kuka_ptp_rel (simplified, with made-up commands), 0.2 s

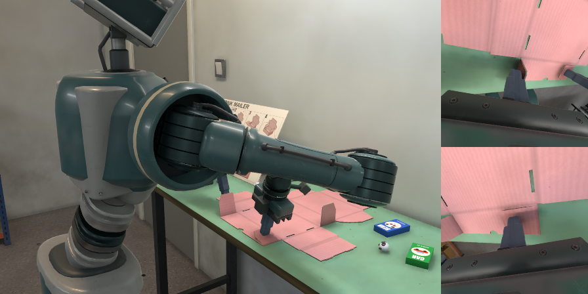R joints 73 36 -97 112 73 -62 81, 383 -44 21, 3 31 -95, -5 -95 -31, 0. L joints 75 56 -92 113 89 -62 52, 400 158 52, -1 -37 -93, -3 -93 37, 0. Torso joints 380. Base. Camera -277 -779 504, 56 79 -25, 82 -58 -1

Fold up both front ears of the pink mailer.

L: PTP_REL {A1 -0.64, A2 -2.92, A3 0.67, A4 0.57, A5 -0.61, A6 0.95, A7 3.44}
L: GRIP(1.3)
